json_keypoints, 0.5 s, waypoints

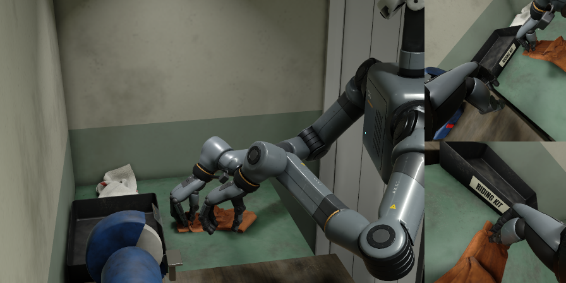R 621 -72 870, -4 0 -100, 96 26 -3, 0, tips 16 37 125, 24 52 125, 6 54 126, -13 47 121. L 509 146 984, -1 0 -100, -97 23 1, 35, tips 17 -21 124, 26 -72 125, 6 -73 125, -15 -72 121. Base. Camera 480 1431 1732, 4 -92 -38, -100 -3 -2
{"right": {"points": [625.2, -72.4, 989.8, 611.2, -74.7, 870.2, 630.4, -69.4, 869.5], "thumb": [15.5, 37.5, 125.2], "index": [23.9, 52.2, 125.3], "middle": [5.6, 53.8, 126.0], "ring": [-12.6, 47.4, 121.1]}, "left": {"points": [509.8, 145.1, 1104.0, 481.8, 151.9, 984.2, 535.7, 139.4, 983.7], "thumb": [16.8, -20.9, 123.7], "index": [25.8, -72.3, 124.5], "middle": [5.6, -73.1, 124.6], "ring": [-14.9, -72.5, 120.8]}, "base": [0.0, 0.0, 0.000]}

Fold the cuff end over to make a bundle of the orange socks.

{"right": {"points": [607.7, -75.4, 1009.5, 598.9, -76.9, 889.4, 618.4, -72.4, 889.6], "thumb": [23.0, 83.5, 101.7], "index": [21.9, 29.4, 113.4], "middle": [5.6, 38.8, 118.0], "ring": [-13.1, 47.9, 121.1]}, "left": {"points": [510.2, 145.0, 1103.8, 482.2, 151.8, 984.1, 536.0, 139.3, 983.5], "thumb": [16.8, -21.0, 123.7], "middle": [5.6, -73.0, 124.5], "ring": [-14.8, -72.6, 120.8]}, "base": [0.1, 0.0, 0.000]}
